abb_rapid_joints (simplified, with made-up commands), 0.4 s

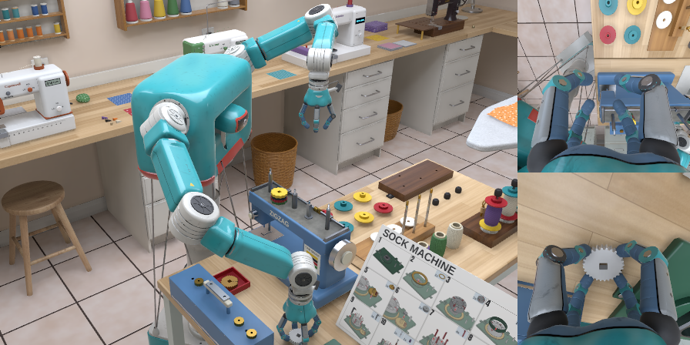R joints 48 60 -74 73 -99 61 -100, 470 -439 14, 1 -1 -100, 55 -84 1, 47, tips 0 -31 123, 30 0 123, 0 29 123, -30 0 123. L joints 110 50 -87 114 -67 79 94, 367 107 362, 0 0 -100, 98 19 1, 41, tips 0 27 123, 28 0 124, 0 -27 123, -28 0 123. Torso joints 504. Base. Camera 702 -1425 1058, -29 83 -49, 95 33 0
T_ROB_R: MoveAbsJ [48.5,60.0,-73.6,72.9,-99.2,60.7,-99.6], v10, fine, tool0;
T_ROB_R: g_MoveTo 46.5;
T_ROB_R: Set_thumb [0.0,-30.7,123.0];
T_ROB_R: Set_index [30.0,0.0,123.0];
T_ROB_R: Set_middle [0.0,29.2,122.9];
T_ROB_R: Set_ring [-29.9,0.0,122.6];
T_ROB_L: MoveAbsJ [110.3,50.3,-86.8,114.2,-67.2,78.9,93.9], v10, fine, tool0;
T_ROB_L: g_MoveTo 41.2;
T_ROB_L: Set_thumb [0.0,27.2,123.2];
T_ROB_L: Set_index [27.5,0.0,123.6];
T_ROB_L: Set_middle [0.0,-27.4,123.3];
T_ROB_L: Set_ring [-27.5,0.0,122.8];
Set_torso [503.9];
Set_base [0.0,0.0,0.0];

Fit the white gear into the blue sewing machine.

T_ROB_R: MoveAbsJ [50.8,66.4,-72.4,84.0,-99.0,64.8,-92.4], v150, fine, tool0;
T_ROB_R: g_MoveTo 31.9;
T_ROB_R: Set_thumb [0.0,-18.0,118.8];
T_ROB_R: Set_index [9.8,0.0,115.4];
T_ROB_R: Set_middle [0.0,9.5,115.2];
T_ROB_R: Set_ring [-11.5,0.0,115.9];
T_ROB_L: MoveAbsJ [110.3,50.3,-86.8,114.2,-67.2,78.9,94.0], v10, fine, tool0;
T_ROB_L: Set_thumb [0.0,28.1,123.2];
T_ROB_L: Set_index [27.7,0.0,123.5];
T_ROB_L: Set_middle [0.0,-27.3,123.2];
T_ROB_L: Set_ring [-27.7,0.0,122.7];
Set_base [0.1,0.0,0.0];
